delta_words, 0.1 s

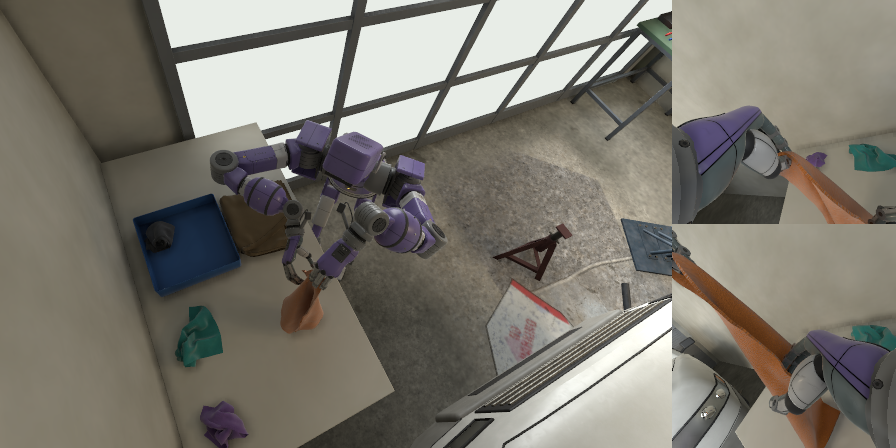R 84 1184 433, 67 39 -63, -69 0 -72, 42, tips 15 18 125, 21 75 125, 4 76 125, -13 76 122. L 91 967 348, -27 94 -22, 56 34 75, 0, tips 14 -43 122, 20 -56 125, 4 -56 124, -13 -52 122. Base. Camera 1469, 13 87 47, 99 -15 0

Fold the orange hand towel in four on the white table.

R right 0 open 1t500500500i500500500m500500500r500500500 L right 0 open 1t503482492i500513494m500505497r500499500 B500500500
